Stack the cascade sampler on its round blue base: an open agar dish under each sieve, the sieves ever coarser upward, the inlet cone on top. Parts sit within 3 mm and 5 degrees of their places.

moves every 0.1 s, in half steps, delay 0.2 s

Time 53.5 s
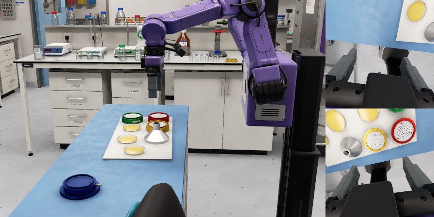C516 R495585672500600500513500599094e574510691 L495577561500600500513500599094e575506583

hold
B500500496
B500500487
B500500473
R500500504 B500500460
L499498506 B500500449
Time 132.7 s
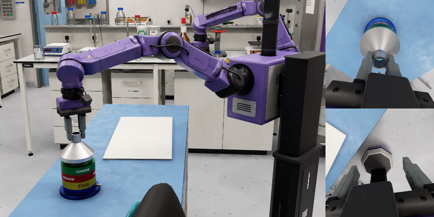C516 R547585736500600500569500572094e622510704 L433604526500600500588500548030e505537569

L501522502
L500518500
hold
hold
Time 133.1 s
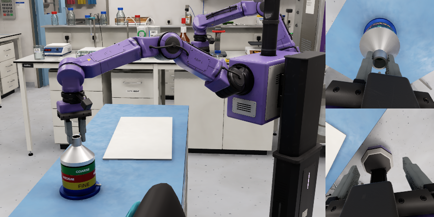C516 R547585736500600500569500572094e622510704 L433608526500600500588500548030e504538569

hold
L500500500500500500522
hold
hold
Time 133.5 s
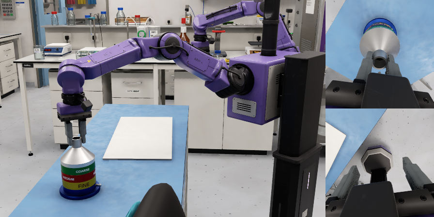C516 R547585736500600500569500572094e622510704 L434608526500600500588500548030e504538569

hold
L501486502500500500540
L500462500500500500540
L507436503500500500512
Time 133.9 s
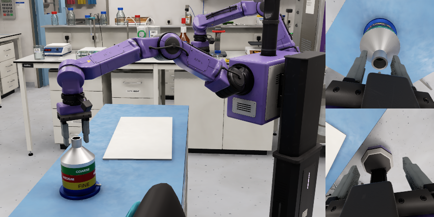C516 R547585736500600500569500572094e622510704 L433608526500600500588500548067e504538569

L517418508
L536418519e531444530
L561430532e540426558
L573452539e544426572
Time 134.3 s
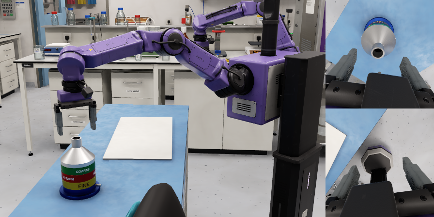C516 R547585736500600500569500572094e622510704 L436595528500600500588500548094e508531571

L568474535e537444569
L548490523e521468551
L524500511
L507502503
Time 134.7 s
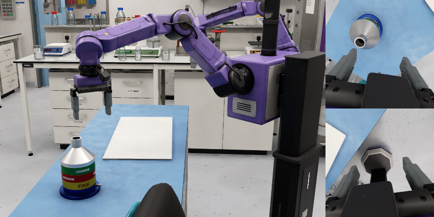C516 R548585736500600500570500572094e622510704 L448588534499600500588501548094e515520584

hold
hold
hold
hold
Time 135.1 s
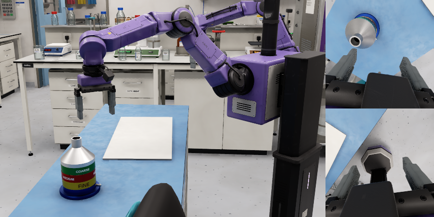C516 R547585736500600500569500572094e622510704 L449588535500600500588500548094e515519585

hold
L498500501
hold
hold
hold
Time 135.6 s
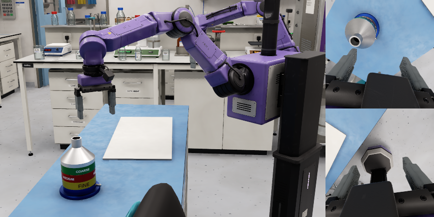C516 R547585736500600500569500572094e622510704 L449588535500600500588500548094e515519585

hold
hold
hold
hold
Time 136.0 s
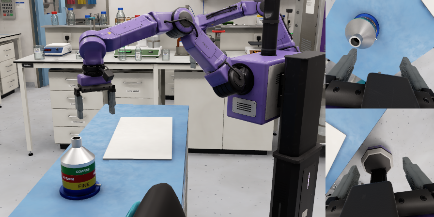C516 R547585736500600500569500572094e622510704 L449588535500600500588500548094e515519585

hold
hold
hold
